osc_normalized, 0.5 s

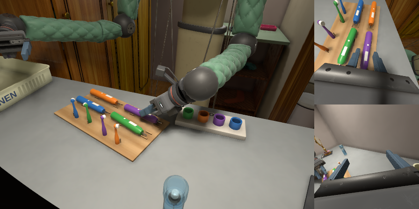R 837 -162 217, 55 83 -14, 83 -55 0, 110. L 601 155 45, 10 -73 -67, -99 -1 -14, 38. Camera 1000 456 419, -68 -45 -58, -57 82 3

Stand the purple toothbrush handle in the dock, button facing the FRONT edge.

[0.001, -0.001, -0.001, 0.000, 0.000, 0.000, -1.00, 0.010, -0.022, -0.092, 0.000, 0.000, 0.000, 0.31]
